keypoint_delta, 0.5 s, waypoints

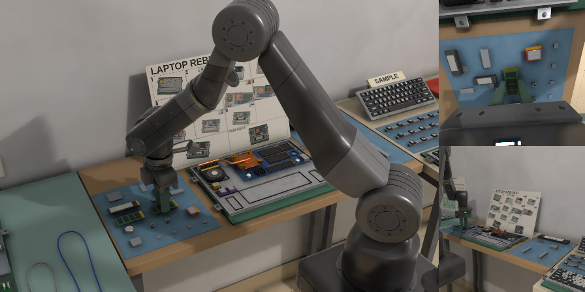R -149 813 1045, 0 100 0, 46 0 -89, 26. Base. Camera 835, 0 52 85, 100 1 0

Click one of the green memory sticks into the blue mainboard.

R500500500512500477488500523 B500500500
